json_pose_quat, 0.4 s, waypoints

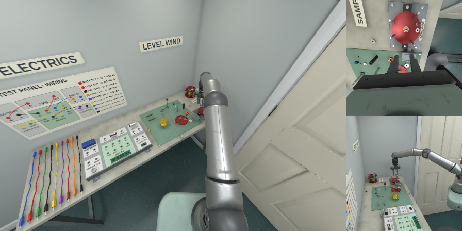R 741 -38 126, 0 -1 -100, -72 -69 1, 30. Head 2 45. Camera 13 153 720, 70 3 -71, 4 -100 0
{"arm": {"position": [0.741, -0.038, 0.126], "rotation": [0.005, 0.921, -0.391, 0.002], "gripper": 0.030}, "head": [0.039, 0.792]}

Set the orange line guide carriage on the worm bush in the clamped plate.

{"arm": {"position": [0.737, 0.042, 0.086], "rotation": [-0.004, 0.944, -0.328, -0.022]}, "head": [0.033, 0.789]}
